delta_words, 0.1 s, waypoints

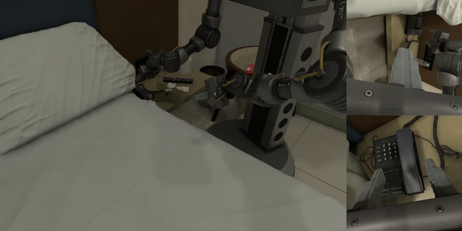R -173 640 1199, -45 77 45, 78 9 61, 60. L 94 510 796, -62 56 54, -29 -81 50, 0. Camera 797, 0 60 80, 100 1 0

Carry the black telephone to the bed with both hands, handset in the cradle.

R down 21 ccw 1 L down 22 tipaway 0 open 1
